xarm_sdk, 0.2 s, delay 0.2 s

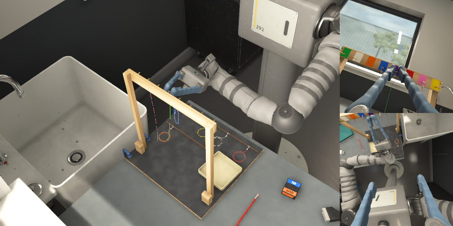R 316 -125 1396, 0 0 -100, 0 -100 0, 124. L 591 -45 1194, 89 12 45, 4 -98 19, 7. Camera 1148 590 2097, -41 -49 -77, -69 72 -8
right.set_servo_cartesian([316.4, -125.5, 1396.0, -179.9, 0.0, -0.1])
right.set_gripper_position(850)
left.set_servo_cartesian([590.9, -45.1, 1193.8, 22.9, -61.1, 162.1])
left.set_gripper_position(50)

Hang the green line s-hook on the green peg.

left.set_servo_cartesian([561.5, -29.4, 1198.1, 22.8, -61.0, 162.2])
left.set_gripper_position(38)
